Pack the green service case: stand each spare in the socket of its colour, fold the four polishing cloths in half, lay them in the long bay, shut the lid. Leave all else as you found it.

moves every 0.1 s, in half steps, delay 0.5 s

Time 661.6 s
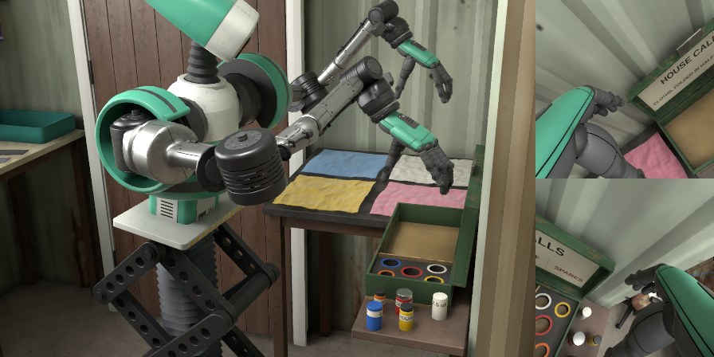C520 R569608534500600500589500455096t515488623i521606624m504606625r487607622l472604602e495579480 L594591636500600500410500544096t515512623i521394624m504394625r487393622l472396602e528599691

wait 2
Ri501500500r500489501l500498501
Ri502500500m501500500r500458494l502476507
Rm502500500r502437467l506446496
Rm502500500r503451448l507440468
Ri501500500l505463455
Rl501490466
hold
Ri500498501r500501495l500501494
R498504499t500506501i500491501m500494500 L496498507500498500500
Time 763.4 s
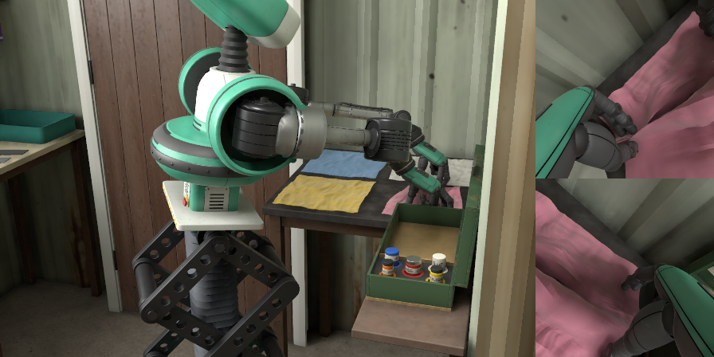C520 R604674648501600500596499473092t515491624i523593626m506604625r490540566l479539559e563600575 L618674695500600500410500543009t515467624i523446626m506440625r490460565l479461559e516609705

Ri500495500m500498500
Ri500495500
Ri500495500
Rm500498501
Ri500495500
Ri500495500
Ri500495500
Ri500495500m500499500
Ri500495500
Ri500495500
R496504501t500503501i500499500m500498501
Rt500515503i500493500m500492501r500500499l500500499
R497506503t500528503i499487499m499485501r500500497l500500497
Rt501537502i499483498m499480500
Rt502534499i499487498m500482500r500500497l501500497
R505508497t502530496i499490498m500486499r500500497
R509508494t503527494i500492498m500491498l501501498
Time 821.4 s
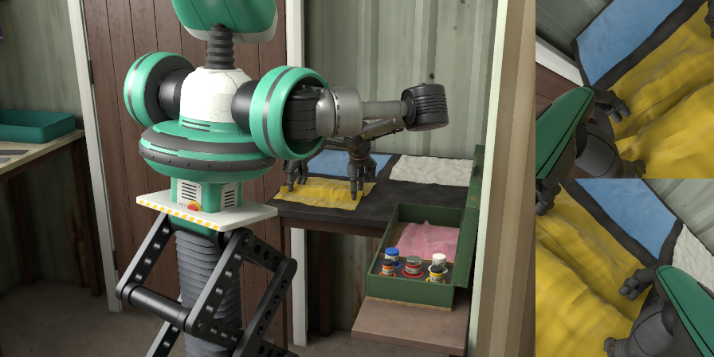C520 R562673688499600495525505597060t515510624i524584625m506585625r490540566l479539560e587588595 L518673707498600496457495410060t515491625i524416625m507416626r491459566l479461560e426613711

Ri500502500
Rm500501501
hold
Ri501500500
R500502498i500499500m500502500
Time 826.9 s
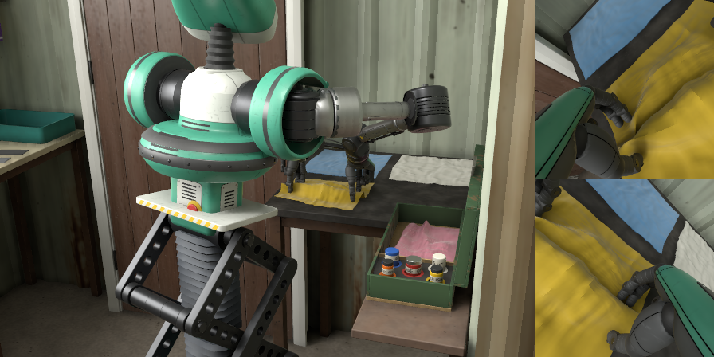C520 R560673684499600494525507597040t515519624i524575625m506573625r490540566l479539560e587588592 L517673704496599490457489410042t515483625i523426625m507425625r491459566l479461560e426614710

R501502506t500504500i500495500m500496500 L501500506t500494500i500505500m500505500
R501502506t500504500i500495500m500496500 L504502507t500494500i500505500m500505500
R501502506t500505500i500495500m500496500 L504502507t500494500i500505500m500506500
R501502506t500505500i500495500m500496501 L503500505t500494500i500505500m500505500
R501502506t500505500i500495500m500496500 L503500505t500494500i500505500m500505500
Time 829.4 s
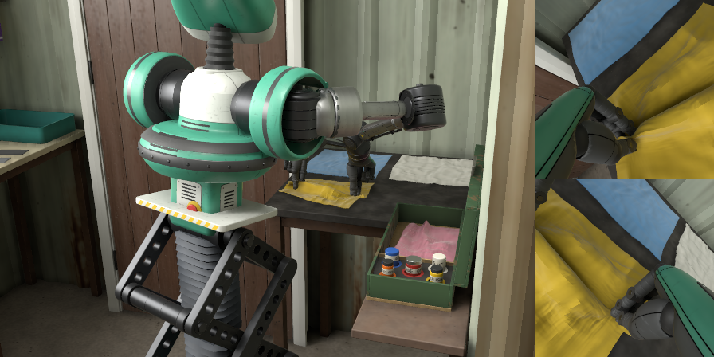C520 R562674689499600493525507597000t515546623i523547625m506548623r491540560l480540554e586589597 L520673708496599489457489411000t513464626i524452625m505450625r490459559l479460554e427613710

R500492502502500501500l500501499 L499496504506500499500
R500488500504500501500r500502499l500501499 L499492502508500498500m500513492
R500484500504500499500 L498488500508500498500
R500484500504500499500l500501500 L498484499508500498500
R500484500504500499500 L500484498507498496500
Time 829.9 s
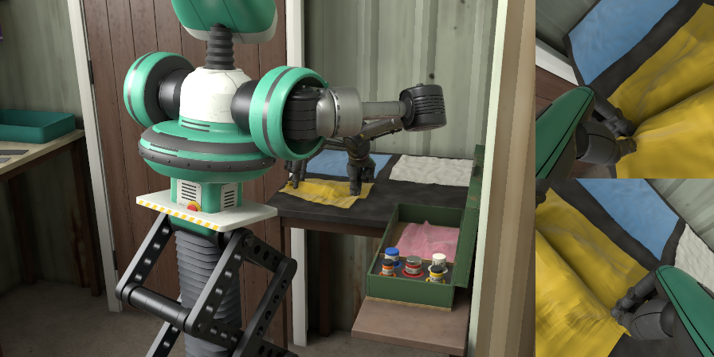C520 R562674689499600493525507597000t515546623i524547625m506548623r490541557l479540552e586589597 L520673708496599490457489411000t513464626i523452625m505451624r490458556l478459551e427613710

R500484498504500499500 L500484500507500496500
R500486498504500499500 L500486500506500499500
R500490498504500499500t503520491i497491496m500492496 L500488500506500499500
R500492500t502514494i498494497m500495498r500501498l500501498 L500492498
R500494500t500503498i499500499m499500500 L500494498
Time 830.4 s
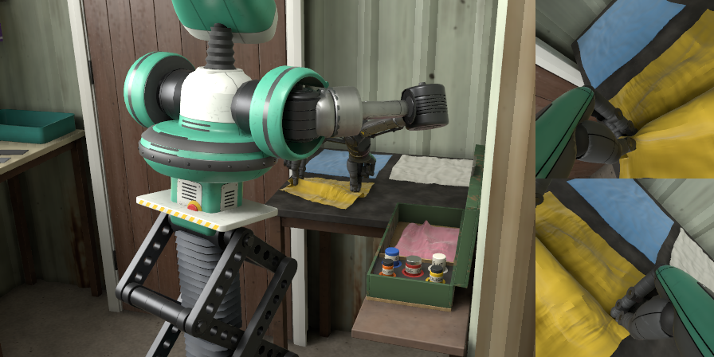C520 R562670690499600497525504597000t515546623i524547625m506548623r490543556l478542551e587588595 L519670709497600496457495410000t513462625i523452625m506451624r490457556l478459551e427613711

Rt499499499i499501500m498502501r499500500l501500500
Rt500500499m498502501r500499504l501498504
Ri500499500r500498505
Rl501499503
Rt501500500i500499500
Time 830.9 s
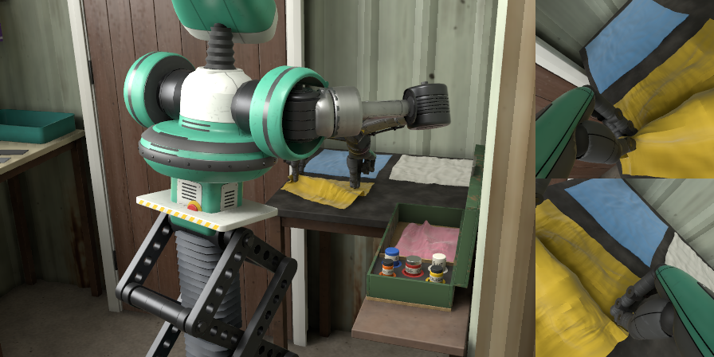C520 R562667690499600499525501597000t516545623i525549625m507548624r490543555l478543550e587587593 L520667709499600500457500410000t513462625i523452625m506451624r490457556l478459551e427612711

R500498498t500491501i502508502m500509502r500500502l500500502 L500502498
R499498496t500476502i502520502m500519503l501498503 L500504498
R499496494t500470501i501529500m501526501r500500502l501498503 L497506497502498500500
R498494492502502500500t500477499i499520499r500500502l500499503 L497508497
R498494490t500488499i498513498m501514499r500500502 L499510494500498498500e500498500
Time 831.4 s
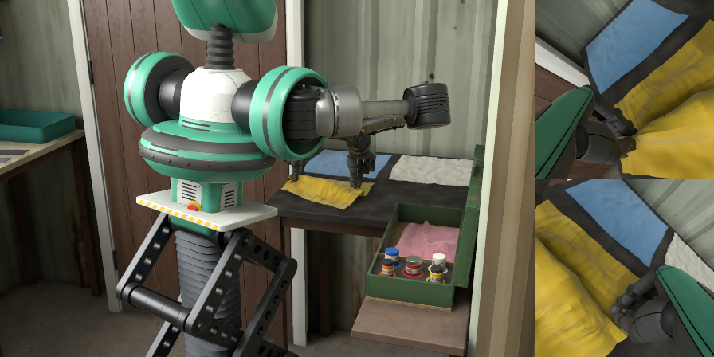C520 R562667689499600499525501597000t515544623i525551626m505550624r490541559l479541554e587587593 L520667709499600500457500410000t513462625i523452625m506451624r490457556l478459551e427612711

R497494488i498505499r500500502l500500502 L499510494
R498496490t500499500r500500502 L497510495500498500500
R498496490500502498500 L496512493500498500500
R500498490i499499499m501500499r500499501 L496510493500498500500
R498500490r500499501 L496508493500498500500
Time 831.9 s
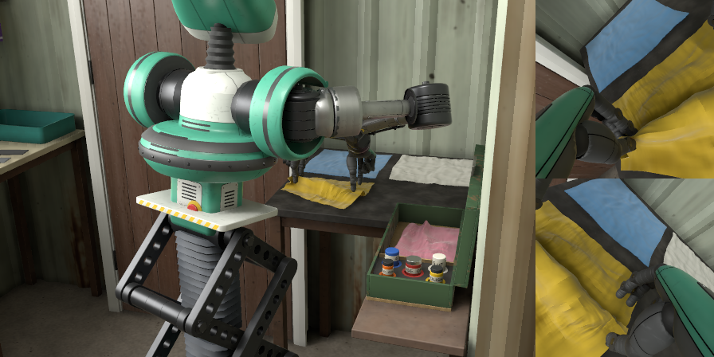C520 R562666688499600500526500597049t516514624i526578627m505577626r490541563l479539558e588587592 L519669708500600501458501409000t513462625i523452625m506451624r490457556l478459551e427613710

R498504490t499501501 L496506493
R496506493 L496504491
R496508493 L495504489
R497508495 L495504487
R499510496 L494504485
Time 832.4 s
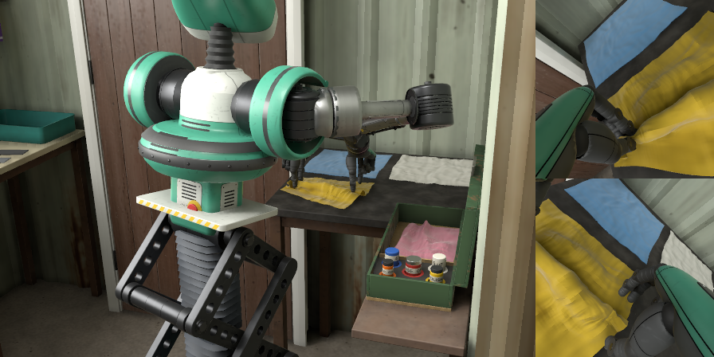C520 R561666686500600500527500596055t516512624i524581625m506582625r490541565l479539559e588586590 L519671706500600500459500409000t513462625i523452625m506450624r490457556l478459551e427614710

R500510498 L494504485
R500512500 L495504487
R500510500 L495502487
R500510500 L495502487
R500510500 L495502487
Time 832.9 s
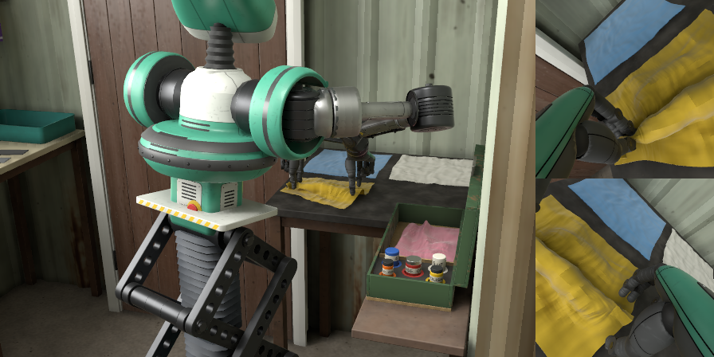C520 R560667684500600500527500596054t515512625i523581625m507582625r490540566l479539559e588587589 L518672704500600501460501408000t513462625i523452625m506450624r490457556l478459551e427614710

R500512500 L495502487
R500512500 L497504488
R500510500 L498506492
R500506500 L499506494
R500504498
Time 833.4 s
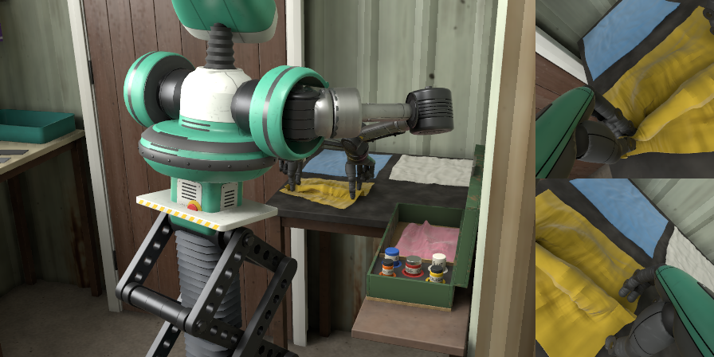C520 R560670684500600500527500596054t515512625i523581625m507582625r490540566l479539559e588589589 L517672701500600501460501408000t513462625i523452625m506450624r490457556l478459551e427615709

R500504498 L500504498
L500504498
hold
hold
hold
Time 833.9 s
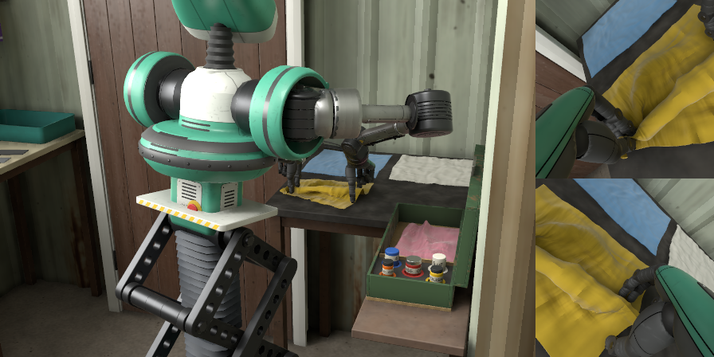C520 R561673684500600500527500596054t515512625i523581625m507582625r490540566l479539559e588590590 L516673699500600501460501408000t513462625i523452625m506450624r490457556l478459551e427616709

R500500500 L500502498
R500502500
L500500498
R500502500
R500504500
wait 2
R502502500t501500499 L500500500
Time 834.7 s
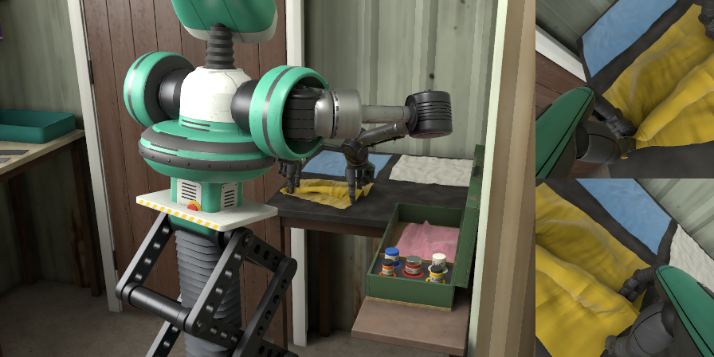C520 R560674684500600500527500596054t515512625i523581625m507582625r490540566l479539559e588591590 L516673699500600501460501408000t513462625i523452625m506450624r490457556l478459551e427616709

R502500500 L500496502500498500500
R500496500502498500500 L500490502
R500492500 L502486501500498500500
R500490500500498500500 L501484504
R500490500500496500500 L501484504498498500500
R500490502t500500501 L501482506
R499490502500498502500 L503482505500496500500
R497492503500496502500 L502486508
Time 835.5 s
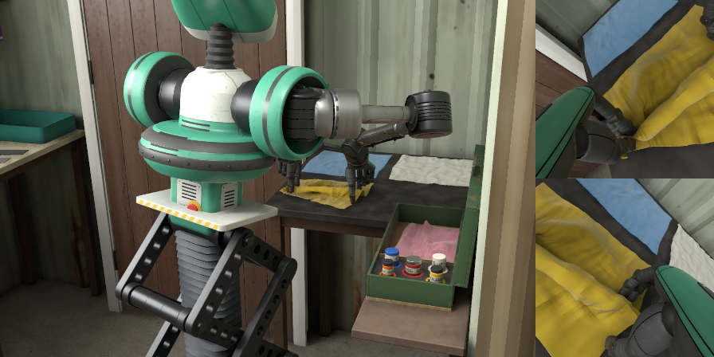C520 R561674684500600500527500596054t515512624i523581625m507581625r490540566l479539559e588591589 L516672699500600501460501408000t513462625i523452625m506450624r490457556l478459551e427616709

R495494503500494500500 L502490510500498500500
R493496504500494500500 L505494513
R491498504500494500500 L506498515
R491500504500494500500 L506500515
R491500504500494500500 L506502517
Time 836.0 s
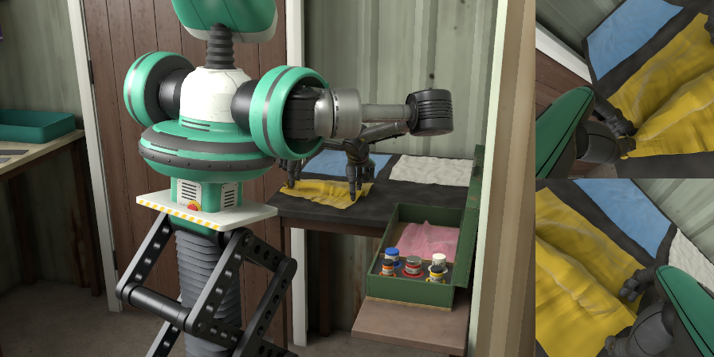C520 R561671684500600501524499597054t515512624i523581625m507582625r490540566l479539559e588589589 L516668700500600500462500407000t513462625i523452625m506450624r490457556l478459551e427615710

R491500504500494500500 L506502517
R493500504500494500500 L506502515
R493500504500494500500 L504502516
R493502504500494500500 L503506514
R494504501 L504510509
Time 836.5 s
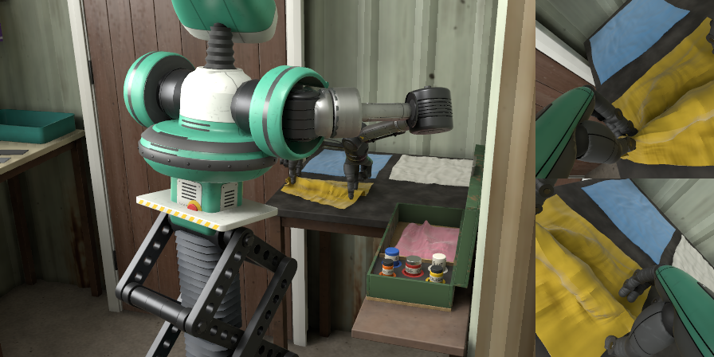C520 R559671685500600501519499598054t515512625i523581625m507582625r490540566l479539559e588589590 L518667703500600500463500407000t513462625i523452625m506450624r490457556l478459551e428614710

R496506501 L503514505
R498508500 L501516504
R498510500 L500516502
R500508500 L500514500
R500506500 L500512500
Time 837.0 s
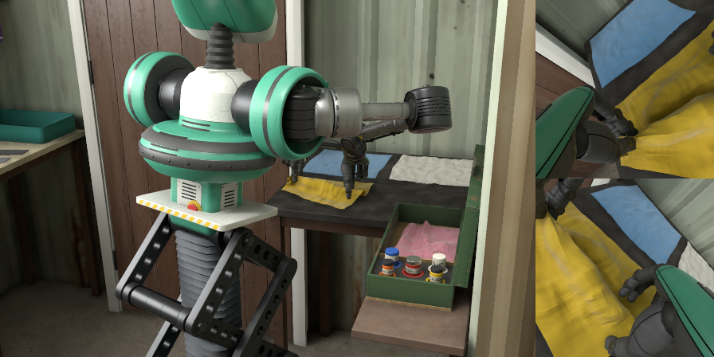C520 R557671686500600501514499599054t515512625i523581625m507582625r490540566l479539559e588588591 L519668707500600500463500407000t513462625i523452625m506450624r490457556l478459551e428614710

R500504500 L500510502
R500504500 L500508502
hold
hold
hold
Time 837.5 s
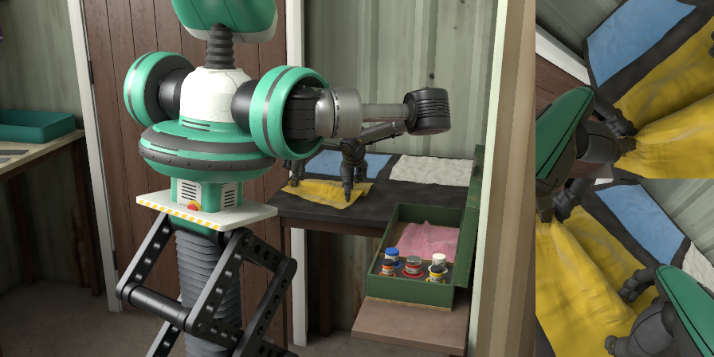C520 R556673686500600500513500599054t515512625i523581625m507582625r490540566l479539559e587590592 L519672708500600500463500407000t513462625i523452625m506450624r490457556l478459551e428615709

Lt505468485i496511495m499511494r499500501
Lt503485493i499499499m500500498r500501502l501502502
Lt502505498i502486500m500487500r500502505l500501504
Lt501512499i503483500m500483501r500502508l500501505
Lt500515501i502483500m499484502r500501507l500501504
Rt499501499 Lt500510501i501492500m499493501l500500502
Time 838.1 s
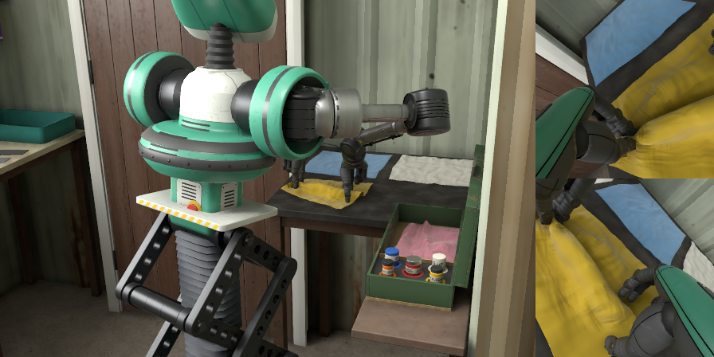C520 R556674686500600500513500599054t515512625i523581625m507582625r490540566l479539559e587590592 L519673709500600500463500407000t513462625i523452625m506450624r490457556l478459551e428616709

Lt500503500i500498500r500500502l501500502
Lm500501500
Ll500500502
Ll500500501
hold
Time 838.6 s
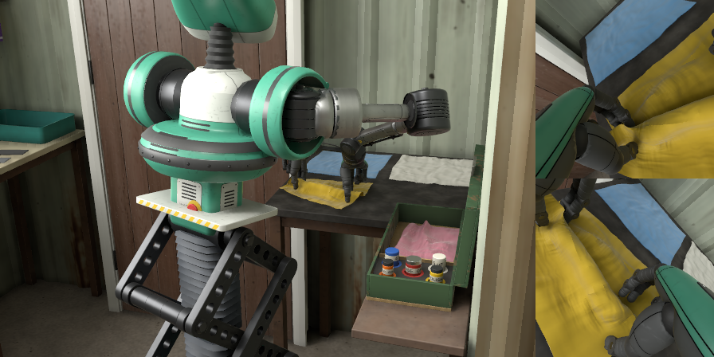C520 R556674686500600500513500599054t515512625i523581625m507582625r490540566l479539559e587590592 L519673709500600500463500407022t515471624i524434625m507434625r490460564l478460556e428616709

Lm500501500
Rt500500501 Lt500496499i500502499m500503499r500500499
Lt500494499i500503500m500503499r500500497l500500497
Ll501500497
Rt500499500 Lm500501500r500500497
Lm500501500r500500497l500499498
Lt500501501
Lr500499499l500500499
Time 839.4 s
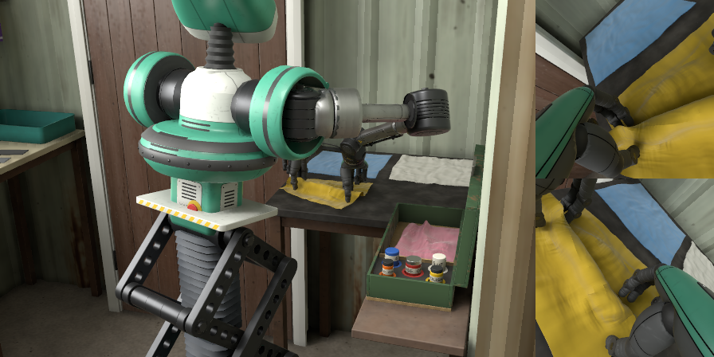C520 R556674686500600501513500599053t515513624i523581625m507582625r490540566l479539559e587590592 L519673709500600500463500407023t515472623i524434625m506434625r490460565l478460559e428616709

Lt500502501l500501501
Lr500499501
Rt501499500 Lr500500502l501500502
Ll501500502
Lm500500501r500500502
hold
Ll500500501
hold
Lr500501501
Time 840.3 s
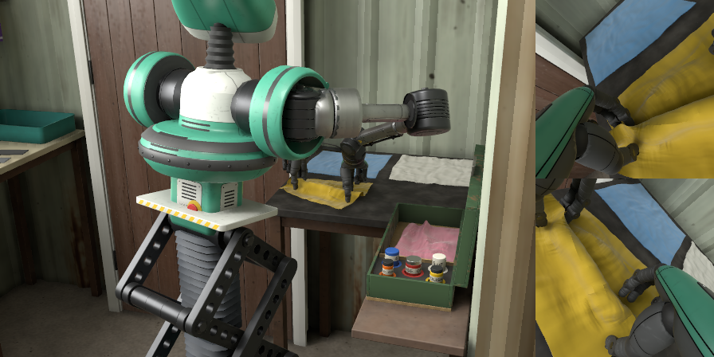C520 R556674686500600500513500599054t515513624i523581625m507582625r490540566l479539559e587590592 L519673709500600500463500407020t515470624i524435625m506436624r490459563l479460557e428616709

L500500500
L500502500
hold
L500504498
Rt501498500
L500504500
hold
Rt500499500
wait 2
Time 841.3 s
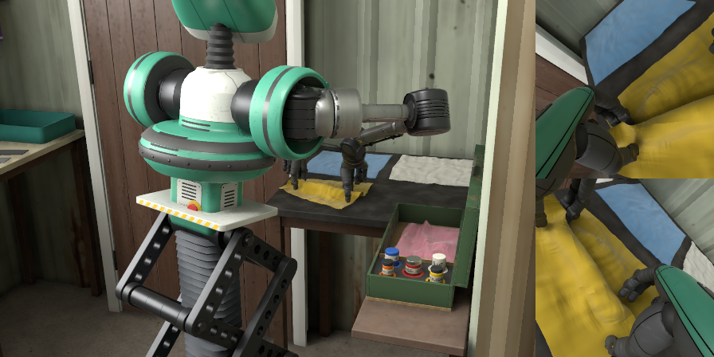C520 R556674686500600500513500599054t515513624i523581625m507582625r490540566l479539559e587590592 L520674709500600500463500407019t515470624i524435625m506436625r490460565l479460558e428616709

Lt500505501i500497501m500497501l500500501
Lt500520503i501482503m501481503r500500501
Lt500536501i500469502m501467502
Lt500539498i500468498m500464499
Rt499500500 Lt501525495i499470494m500466496
Rt500501500 Lt500510497i499484495m499471495
Lt500503499i500492497m499480495
Li501498499m500491497
